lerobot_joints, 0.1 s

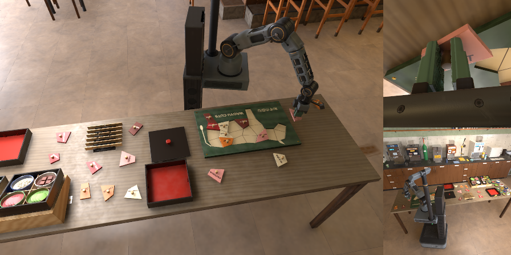R joints 33 47 96 0 37 -28, 463 -265 70, 0 0 -100, -9 -100 0, 13. Torso joints 564. Base. Camera -51 -1318 1148, -6 63 -77, 100 10 0
{"j1.pos": 33.3, "j2.pos": 46.9, "j3.pos": 96.4, "j4.pos": -0.2, "j5.pos": 36.9, "j6.pos": -28.0, "grip.pos": 13, "t1.pos": 564.4, "forward.pos": 0.0, "left.pos": 0.0, "turn_left.pos": 0.0}

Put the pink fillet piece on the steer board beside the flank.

{"j1.pos": 39.0, "j2.pos": 42.6, "j3.pos": 103.6, "j4.pos": 0.4, "j5.pos": 34.1, "j6.pos": -22.9, "grip.pos": 0, "t1.pos": 564.4, "forward.pos": 0.1, "left.pos": 0.0, "turn_left.pos": 0.0}
